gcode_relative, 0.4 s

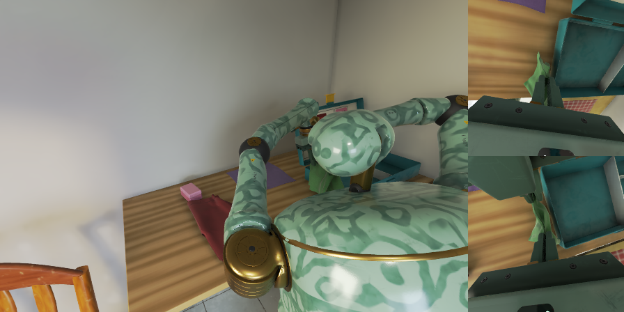R 508 -146 145, 43 -11 -89, 17 -96 20, 3. L 590 -127 144, -5 -21 -98, 16 -97 20, 7. Base. Camera -150 305 544, 91 -14 -40, -18 -98 -8

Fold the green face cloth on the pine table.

T1 G91 G1 X-0.2 Y-7.2 Z0.5 A-0.6 B0.2 C0.0 S0.0
T2 G91 G1 X0.8 Y-6.5 Z-0.3 A-0.4 B-0.1 C0.0 S7.0
